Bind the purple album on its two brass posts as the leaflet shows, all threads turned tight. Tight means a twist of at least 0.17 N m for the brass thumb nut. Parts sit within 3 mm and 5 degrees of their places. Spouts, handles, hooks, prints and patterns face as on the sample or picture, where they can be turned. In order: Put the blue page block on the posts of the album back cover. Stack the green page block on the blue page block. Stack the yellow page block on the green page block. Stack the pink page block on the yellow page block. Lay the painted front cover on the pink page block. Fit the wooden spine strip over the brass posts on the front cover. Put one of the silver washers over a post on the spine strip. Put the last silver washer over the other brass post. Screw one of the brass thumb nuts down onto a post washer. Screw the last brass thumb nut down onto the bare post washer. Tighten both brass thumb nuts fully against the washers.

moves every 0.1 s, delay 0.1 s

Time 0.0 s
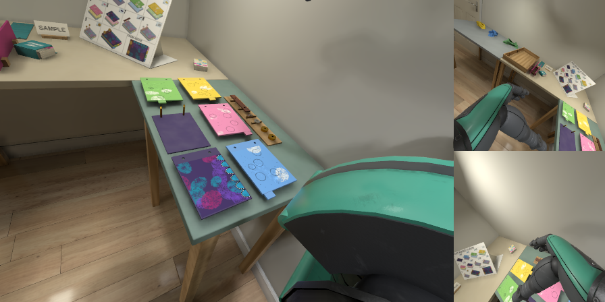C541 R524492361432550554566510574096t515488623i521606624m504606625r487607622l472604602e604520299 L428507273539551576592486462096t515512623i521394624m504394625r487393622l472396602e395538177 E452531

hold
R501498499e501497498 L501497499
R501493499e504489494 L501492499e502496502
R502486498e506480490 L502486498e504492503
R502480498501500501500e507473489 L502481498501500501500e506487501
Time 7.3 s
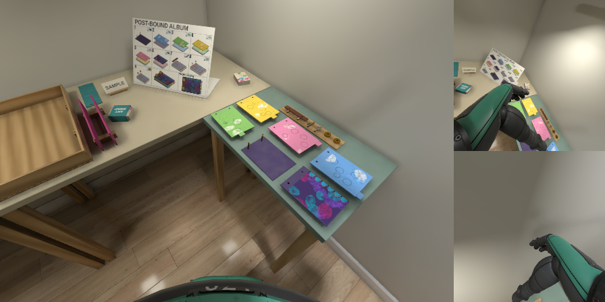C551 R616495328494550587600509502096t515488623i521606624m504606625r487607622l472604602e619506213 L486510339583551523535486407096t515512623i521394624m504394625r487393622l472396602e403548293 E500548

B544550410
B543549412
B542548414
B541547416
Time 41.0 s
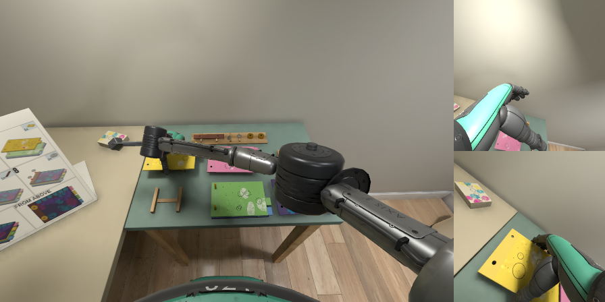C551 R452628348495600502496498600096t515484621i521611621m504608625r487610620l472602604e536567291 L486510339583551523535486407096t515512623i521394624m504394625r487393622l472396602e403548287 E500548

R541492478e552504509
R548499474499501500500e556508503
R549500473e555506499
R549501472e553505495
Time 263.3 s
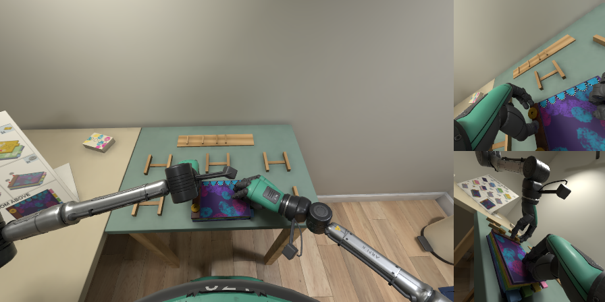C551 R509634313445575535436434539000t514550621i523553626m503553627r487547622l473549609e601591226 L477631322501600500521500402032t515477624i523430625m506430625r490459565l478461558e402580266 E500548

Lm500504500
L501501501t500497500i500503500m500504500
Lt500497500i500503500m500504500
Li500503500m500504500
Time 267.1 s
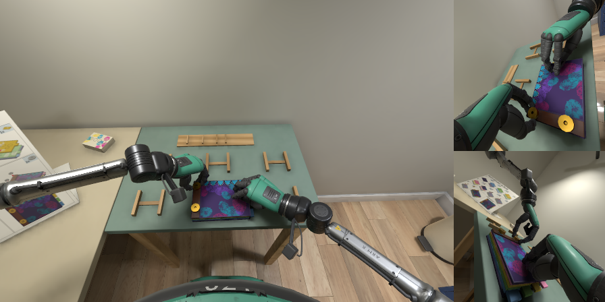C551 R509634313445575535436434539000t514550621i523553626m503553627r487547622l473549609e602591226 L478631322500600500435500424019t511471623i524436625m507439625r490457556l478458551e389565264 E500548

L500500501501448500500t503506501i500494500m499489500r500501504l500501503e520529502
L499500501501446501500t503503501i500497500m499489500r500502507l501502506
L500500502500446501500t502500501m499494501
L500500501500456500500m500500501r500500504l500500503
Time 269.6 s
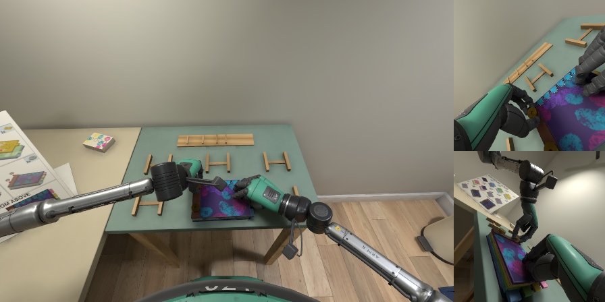C551 R509634314445575536436434539000t514550621i523552626m503553627r487547622l473549609e602591226 L477631322500600500481500402013t519470624i524438625m505445623r490460559l479460554e394573265 E500548

L503501502499530499500t497470487i497517493m501507496r500499498l500499498
L504501501500525499500e490484502
L504501501500514499500t497470487i498518493m500505497e495490502
Lr499499499l500499499
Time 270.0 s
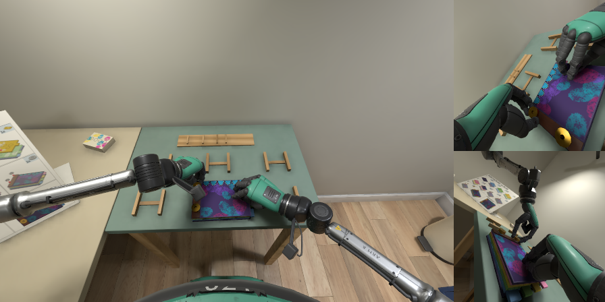C551 R509634313445575536436434539000t514549621i523552626m503553627r487547622l473549609e602591226 L477631322500600501451501413013t519470624i522437625m506446623r490459557l479459552e390567264 E500548

hold
Lt496471487
L503500500t497483495i499510497m500503499
Lt500498500i500501500m500501500r501500500
Lt501501500i500499500m500499500
L503500500499501500500t501501500i500498500m500498500
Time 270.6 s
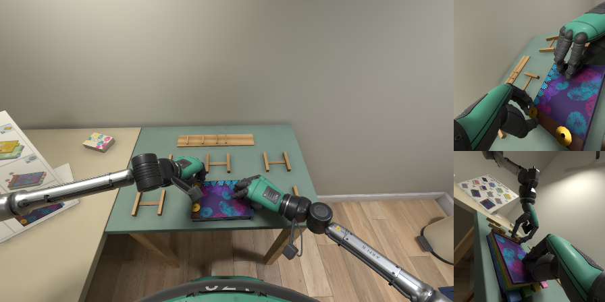C551 R509634313445575535436434539000t514550621i523552626m503553627r487547622l473549609e602591226 L478631322501600501450501413016t517472624i523437625m505444624r491458557l478459551e390567264 E500548

L502500500499492500500t500501499m500498499
L502501500500472500500t500502500i500498500m500498500
L501501500500455500500t499505500i500494500m500489501r499501502l500502502
L501500500500448500500m501487501r499501506l501503503e532533509
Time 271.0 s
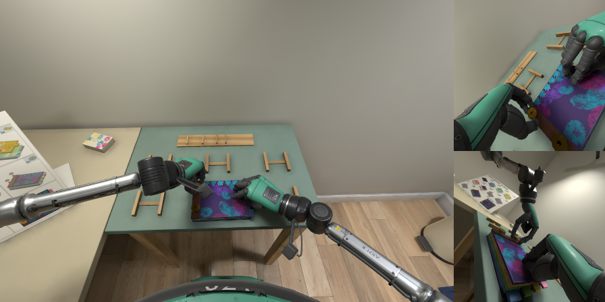C551 R509634313445575535436434539000t514550621i523552626m503553627r487547622l473549609e601591226 L478631322501600500481500402022t517474624i523434625m505439624r491459557l478459551e394573264 E500548

L501500500500456501500t499504500i501494500m501488501l500502505
L501500501500475501500t499500500i501498500m501496501r500500503
L500500501i501500500r500500502l500500502
Lr500500502l501500502
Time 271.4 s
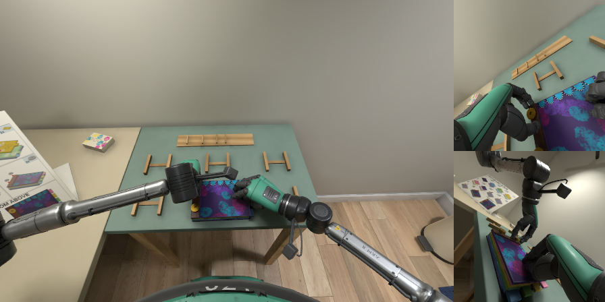C551 R508634313445575535436434539000t514550621i523552626m503553627r487547622l473549609e601591226 L478631322501600500520500402033t516477624i524429625m506429625r490460562l478461556e402580267 E500548

L500500501500499500500i500501500
L500500501r500500502
Lr500500502l500500502
Lt500496500i500505500m500505500
hold
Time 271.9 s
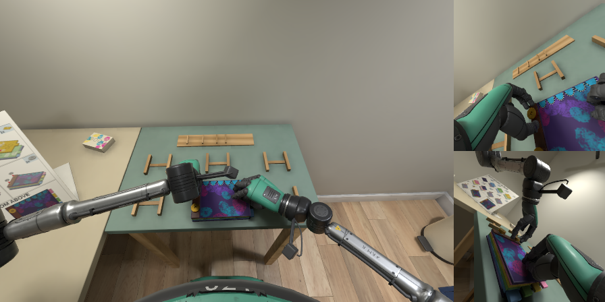C551 R509634313445575535436434539000t514550621i523552626m503553627r487547622l473549609e601591226 L478631322501600500521500402031t515476624i524430625m506430626r490460565l479461558e402580267 E500548

L500501502t500496500i500505500m500506500
Lt499496500i500505500m500506500
Li500505500m500506500
Lt500501500i500505500m500506500
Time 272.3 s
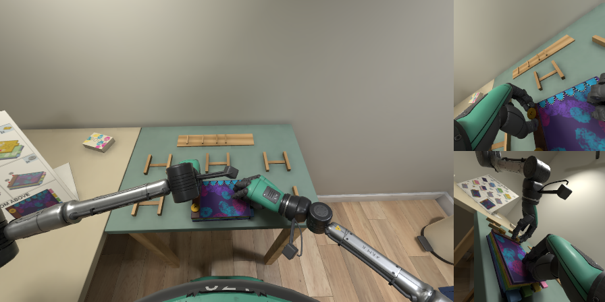C551 R509634313445575535436434539000t514550621i523552626m503553627r487547622l473549609e601591226 L478631322501600500521500402020t515472624i524437625m506437626r490460566l479461559e402580267 E500548

Lt500499500i500501500m500501500
Lt501488497i499505498m500505497r500500499
Lt502475492i498510497m499510495r500500497l501499498
Lt503467486i497515494m499515492
Lr500500497l501499497
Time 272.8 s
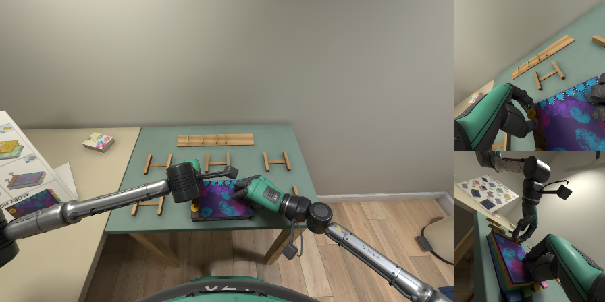C551 R509634313445575535436434539000t514550621i523552626m503553627r487547622l473549609e601591226 L478631322501600500521500402016t515470624i524439625m506440625r490459564l479461558e402580267 E500548

Lt503469487i497516494m499515493r500500497
Ll500500498
Lr500500497l500500498
hold
Lr500499497l500499498
hold
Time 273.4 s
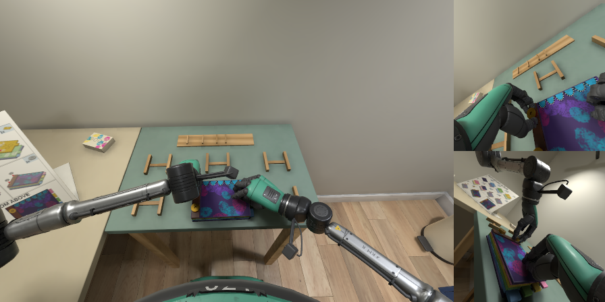C551 R509634313445575535436434539000t514550621i523552626m503553627r487547622l473549609e601591226 L478631322501600500521500402014t515470624i524439625m505441625r490459559l479460554e402580267 E500548

Lr500499497l500499498
L499501502500505500500
L499501502500516500500
L500501502500526500500t502469487r500499499l500499499
L500501502500530500500
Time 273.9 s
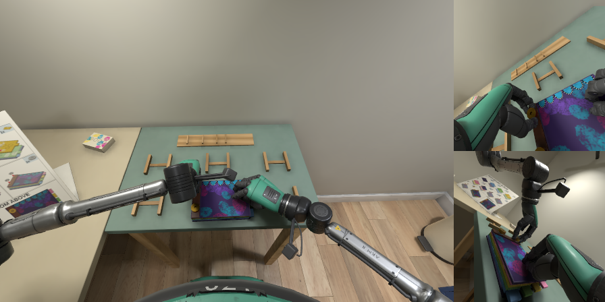C551 R509634314445575536436434539000t514550621i523552626m503553627r487547622l473549609e601591226 L478631322500600500507500400014t517470624i523439625m505442624r490458557l478459552e398577266 E500548

L501501502500530500500t498469487m501511495e481479497
L502501502499530500500
L502501502499525499500t493469487m501509496r499499499
L501501501500514499500
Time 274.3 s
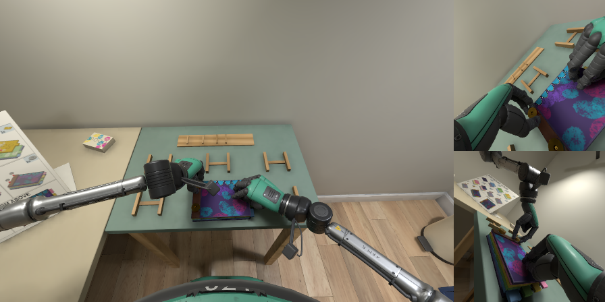C551 R509634314445575535436434539000t514550621i523552626m503553627r487547622l473549609e602591226 L478631322500600500467500406014t523470624i523439625m506443625r490458556l478458551e392570265 E500548

Lt490469487m499510495
hold
Lt489469487
L500501502499506500500
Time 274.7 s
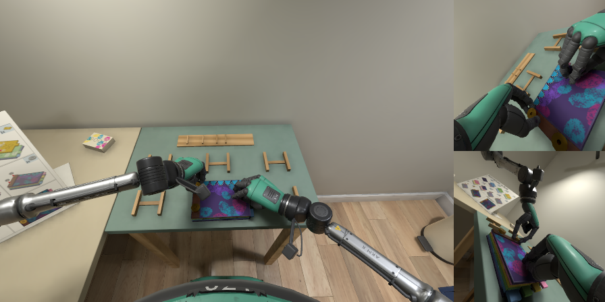C551 R509634314445575535436434539000t514550621i523552626m503553627r487547622l473549609e601591226 L478631322501600501460501408014t520470624i523440625m505441625r490457556l478458551e391569264 E500548

L500501502499517501500i498515494m500513494
L499501502500520500500
L499501503500513500500
hold
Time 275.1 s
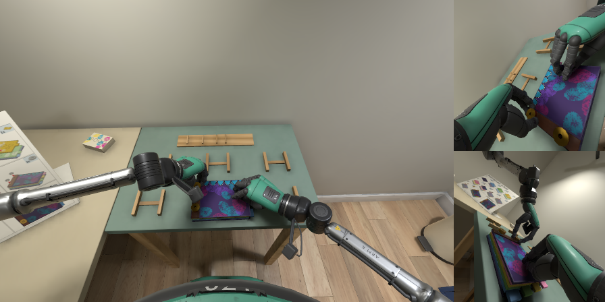C551 R509634314445575535436434539000t514550621i523552626m503553627r487547622l473549609e601591226 L479631322501600500443501418014t518470624i523440625m505440625r490457556l478458551e389566264 E500548

hold
L499501502500513500500t492469486i498514494m500514493
L499501502500522500500
L498501503500518500500
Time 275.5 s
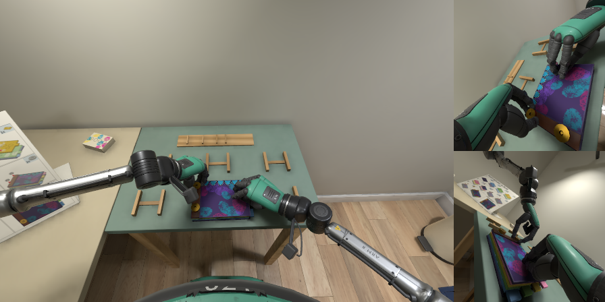C551 R509634314445575535436434539000t514550621i523552626m503553627r487547622l473549609e601591226 L479631322500600500434500425013t518469624i524442624m505440625r490457556l478458551e388564265 E500548

Lt490470487i498511496m501515493
hold
hold
Lt496485495i499506498m501508496
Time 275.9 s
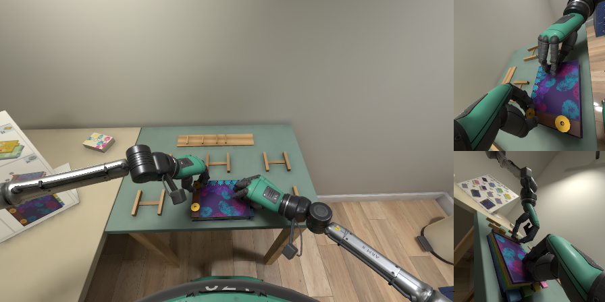C551 R509634314445575536436434539000t514550621i523552626m503553627r487547622l473549609e601591226 L479631322501600500426501432013t518469624i524441625m505440626r490457556l478458551e388563266 E500548

Lt503500500i499501500m499500500
Lt508501500i499500499m499499500
Lt506501500i499499499m499498500
Lt503501499i499499499m500497500
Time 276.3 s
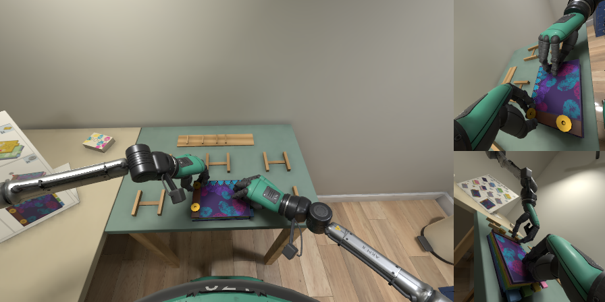C551 R509634313445575535436434539000t514550621i523552626m503553627r487547622l473549609e601591226 L478631322501600500426501433018t517472624i525439625m504439625r490457556l478458551e388563266 E500548

Lt502501500i500498500m500496500
Lt500507500i500491500m500488500r500502504l501502502
Lt498507501i500489501m501487500r500501504l500501503
Lt497505501i499491501m502488500r500502507l501502505
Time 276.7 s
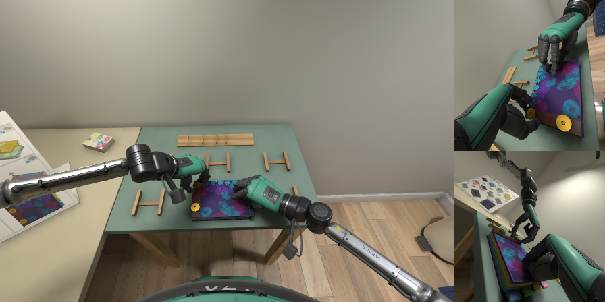C551 R509634313445575535436434539000t514550621i523552626m503553627r487547622l473549609e601591226 L478631322500600500426501433028t518476624i524434625m504432625r490458558l478459552e388563266 E500548

Lt497501500i499497501m502492500l500501504
Lm502499500r500500504
Lm500503500r500500502l500500502
L501499501m500505500r500500502
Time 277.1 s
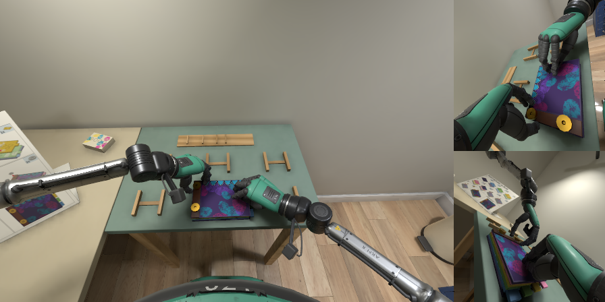C551 R509634313445575535436434539000t514550621i523552626m503553627r487547622l473549609e601591226 L478631322500600500426500433037t515478624i523428626m507424625r490459563l478460557e388563266 E500548

L501498501l501500502
L500493501r500500502
L499487500500498500500
L499486497500494500500
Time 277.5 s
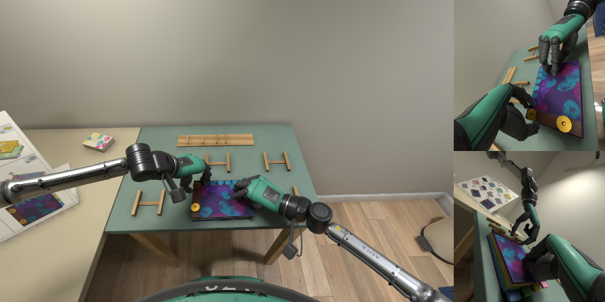C551 R509634313445575535436434539000t514550621i523552626m503553627r487547622l473549609e601591226 L478629322501600500426501433035t515478624i523428626m506428625r490459566l479460559e388562265 E500548

L500491494500488500500
L500497491499483500500
L500500490499482500500
L500500490500482500500e501507497
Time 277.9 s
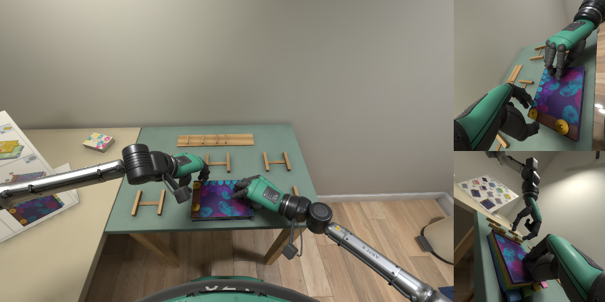C551 R509634313445575535436434539000t514550621i523552626m503553627r487547622l473549609e601591226 L478626319501600500440500420035t515478624i523428626m506428625r490459566l479460559e387564263 E500548

L500500491500482500500e503507499
L500501491500481500500
L500500491500481500500
L499501490500482501500
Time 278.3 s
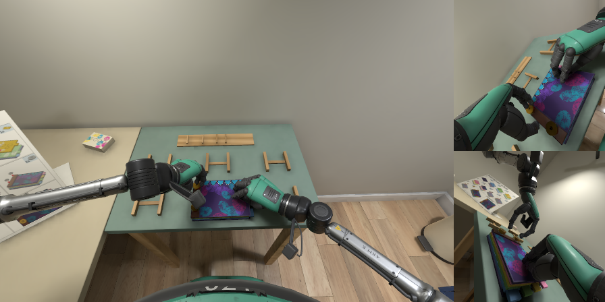C551 R509634313445575535436434539000t514550621i523552626m503553627r487547622l473549609e602591226 L478625314501600500462501407035t515478624i523428626m506428625r490459566l479460559e388567262 E500548

L499500490500482501500
L500500490500482500500
L500501490500482500500
L500501490499482500500
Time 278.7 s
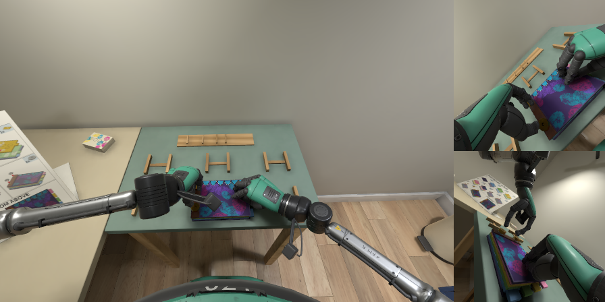C551 R509634313445575535436434539000t514550621i523552626m503553627r487547622l473549609e602591226 L478625310501600501488501401035t515478624i523428626m506428625r490459566l479460559e392573262 E500548

L500501491499482500500
L500503491500482501500e513513503
L500506491500484501500e513512503
L500510494500488501500
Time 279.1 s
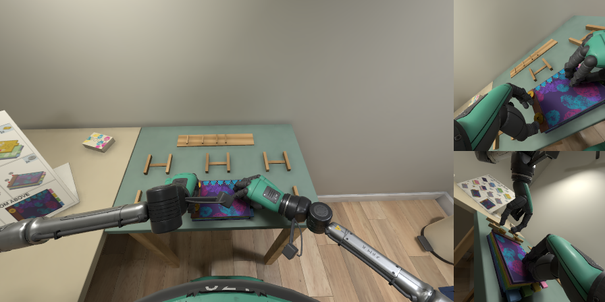C551 R509634313445575535436434539000t514550621i523552626m503553627r487547622l473549609e601591226 L477627305501600501516500401035t515478624i523428626m506428625r490459566l479460559e397578262 E500548

L500514497
L500511500
L500506501
hold
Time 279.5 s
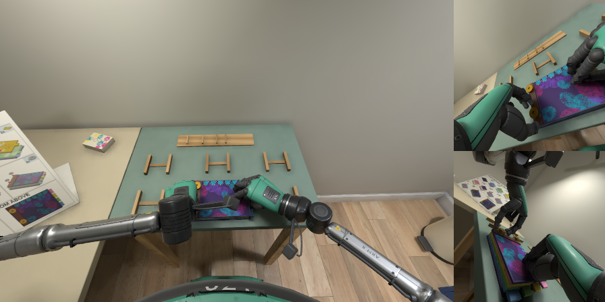C551 R509634313445575535436434539000t514550621i523552626m503553627r487547622l473549609e601591226 L477630304500600501521500402035t515478624i523428626m506428625r490459566l479460559e398580262 E500548

hold
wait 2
L501501502t500496500i500506500m500505500
L503501503
L503501502t500496500i500506500
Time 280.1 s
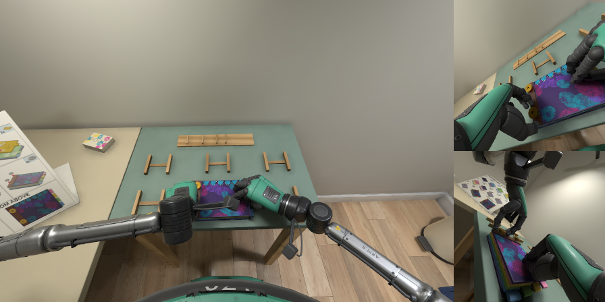C551 R509634313445575535436434539000t514550621i523552626m503553627r487547622l473549609e601591226 L478631305500600501521500402029t515476624i523432626m506431625r490459566l479460559e399581262 E500548

Lt500496500i500506499m500505500
Li500506499
Lt500496500i500506500m500505500
Lt500496500i500502500m500505500
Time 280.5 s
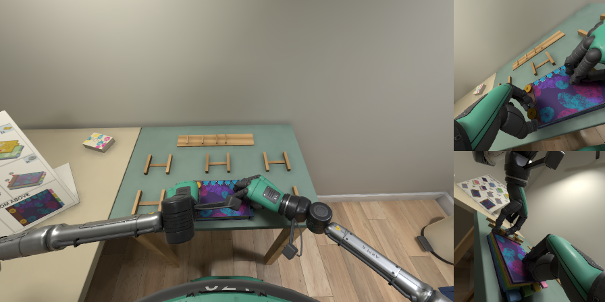C551 R509634314445575535436434539000t514550621i523552626m503553627r487547622l473549609e601591226 L478631305500600500521500402021t515473624i524438625m506436625r490459566l479460559e399581262 E500548

Lt499500500i500499500m500505500
Lm500505500
L500501502500502500500t500492498i499505499m500502499
L500501501500511500500t502479494i499511497m499507496r500500498l500500498
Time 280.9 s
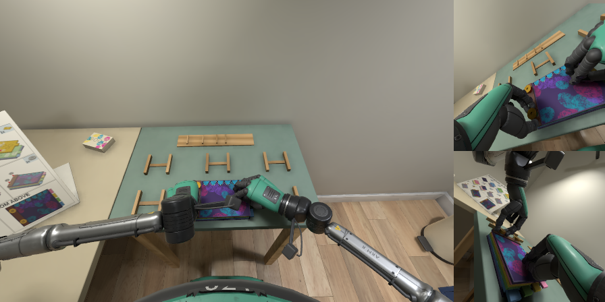C551 R509634313445575535436434539000t514550621i523552626m503553627r487547622l473549609e601591226 L478631305500600500518500402018t515473624i523439625m506440625r490459566l479460559e399581262 E500548

L500501501500522500500t503468488i498516494m499512493r500500497
L500501502499528500500i498515495l501500497
L501501502499530499500t502475491i497514495m500510496r500500497
L502501502500530499500t502472489i497516494m500509496r500500497l501499498
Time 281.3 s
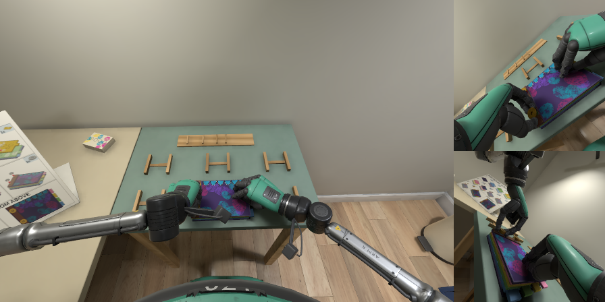C551 R509634314445575536436434539000t514550621i523552626m503553627r487547622l473549609e602591226 L478631305500600500485500401014t517470624i524439625m506443624r490459563l479460556e391573260 E500548

L502501502500528499500t501469487i497518493m500509496l500500498
L502501501500518500500r500500497l500500498
Ll500500498
Lt499469487m499508496r500499497l500499498
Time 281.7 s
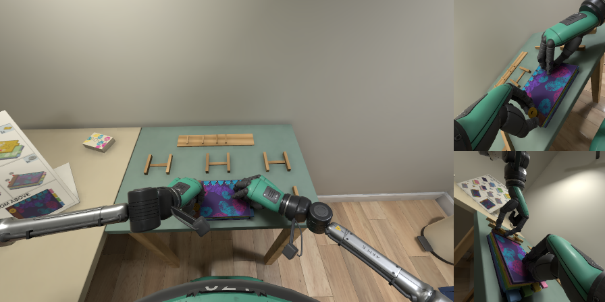C551 R509634314445575536436434539000t514550621i523552626m503553627r487547622l473549609e602591226 L478631305500600501460501408014t518470624i523439625m506444624r490459559l479460553e387568258 E500548

L502501501499501499500
hold
Lt498469487m500507496r500499498l500499498
L502501501500502500500
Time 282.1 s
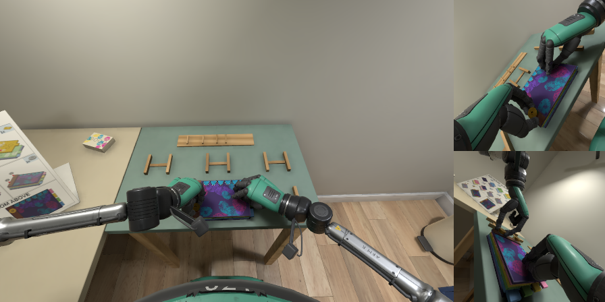C551 R509634314445575536436434539000t514550621i523552626m503553627r487547622l473549609e602591226 L478631305501600500460501409014t518470624i523439625m505444624r490458557l478459552e387568258 E500548

L502501501500512500500e496491502
L503501501500521500500
L503501501500517500500t497469487r500499499
hold
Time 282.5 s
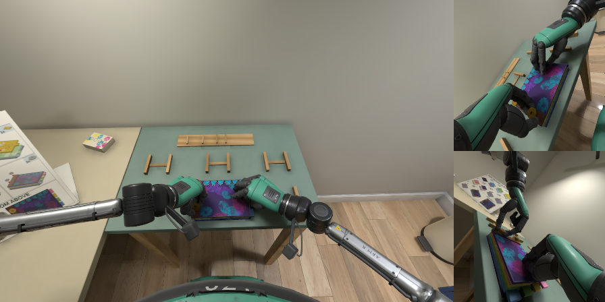C551 R509634314445575536436434539000t514550621i523552626m503553627r487547622l473549609e602591226 L479631305500600501442501419013t519470624i524439625m505444623r490457556l478458551e385564259 E500548

Lt495470487
hold
L502501501499502500500
L502501501499512500500
L502501501499521500500t493470488m501507497
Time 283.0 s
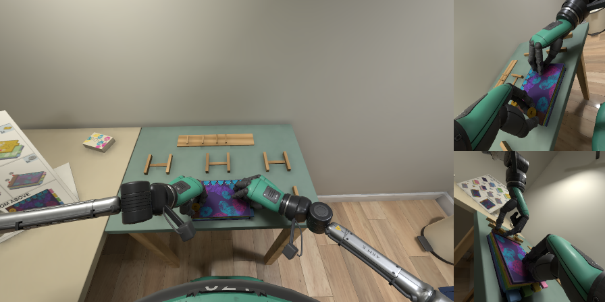C551 R509634314445575536436434539000t514550621i523552626m503553627r487547622l473549609e602591226 L479631305500600500437500422013t519469624i524439625m505444623r490457556l478458551e385563259 E500548

L502501501500518500500
hold
Lt489470487i497519492m501505497
hold
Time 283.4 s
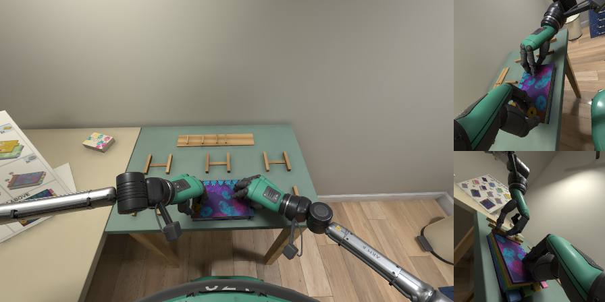C551 R509634313445575536436434539000t514550621i523552626m503553627r487547622l473549609e602591226 L479631305500600500426500433012t522469624i525439625m505445623r490457556l478458551e384560259 E500548

R501509500t502497501i498492497m501494497r500501500l500501500 Lt495478492i497515495m500504498
R501500500t501483505i499506502m500508502r499512504l495512503 L503501500t496492498i498505499m500501500
R501488500t500460506i500533503m498535503r496541505l494535501 Lt500501500i499499500m500499500
R506472503499501499500t502440502i500546500m498552499r497555500l498547495 Lt499501500i500499500
R514463507499503500500t499443498i499540498m501541497r501541497l503537493 L502500499t499502500i500498500m500497500
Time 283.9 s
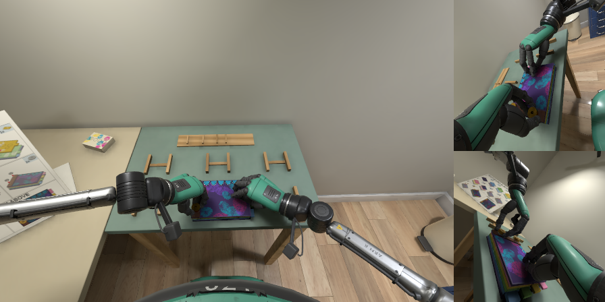C551 R509630313445576535435435540022t514534626i522570629m502573630r485572627l467571612e608586229 L479631305500600500426500433015t523471624i524437626m505445623r490457556l478458551e384560259 E500548

R527467515499506500500t501451491i498521496r504520496l503521493 L502499499t498502500i500497500m500496501
R537474522500508500500t501475492i499513496m502509497r503510496l503511494 L502496499t497505500i499494500m500491501r500501501l500501501
R542480526500509500500t501496498l502508496 L501487500t494510499i499490499m501483501r500501502
R541484525500510500500t500506502r500505498 L499478501t493515500i500486500m501478501r500501505l500501504
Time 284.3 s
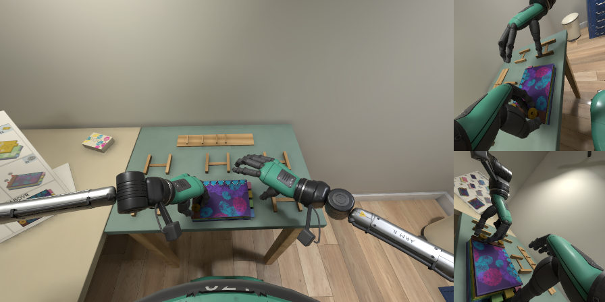C551 R521618320449577539439436546096t515478619i521603625m504605625r487605622l471602603e616576231 L479629304500600500426500433024t521475624i524433626m505438624r490458556l478459551e383560259 E500548

R533487521500508500500t500508503l501502499 L494469506502497498500t495516500i500484500m501480501r500501504l501503505
R524491515500506500500 L488465512505494496500t498517501i500483500m501482501r500501507l501501506
R513496508t500502501 L482472519508490494500t499511500
L477483524510488493500r500501505l500499503
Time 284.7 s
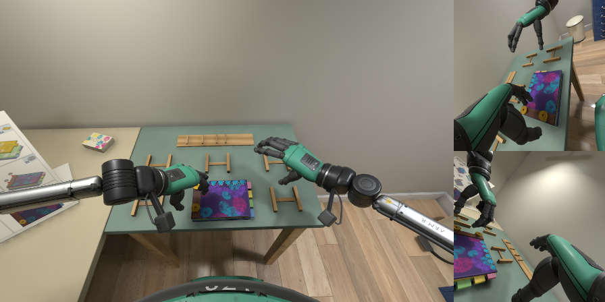C551 R533614328453577544444436553096t515486622i521607624m504608625r487608621l472606601e618572230 L476617308504600505429506429066t516494625i524413626m506413626r490459563l479461557e379553255 E500548

L475492526510487492500r500500502l500500502
L474495526511487492500
L475496526511487492500
L476495526511487493500
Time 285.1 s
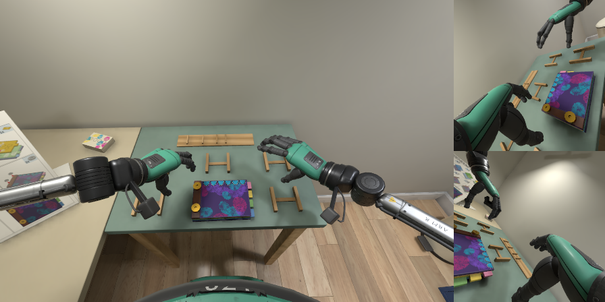C551 R534614328453577544444436553096t515487623i521607624m504608625r487608621l472606601e618572230 L465613321514596523448527419073t515498624i524410625m507409626r490460566l478461559e376550247 E500548

L479496522509488493500
L483497518507491495500
L490499510505495497500
hold
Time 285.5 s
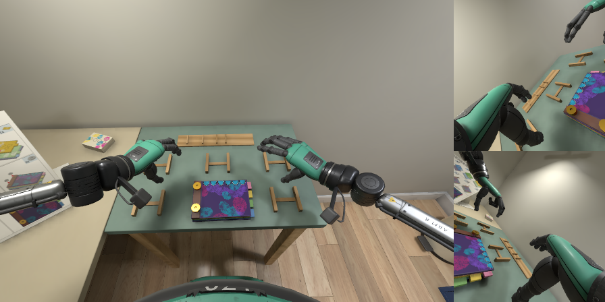C551 R534614328453577544444436553096t515487623i521607624m504608625r487608621l472606601e618572230 L459611328517592534460538417073t515498624i524410625m507409626r490459566l478461559e375549244 E500548

L500500500
hold
hold
hold
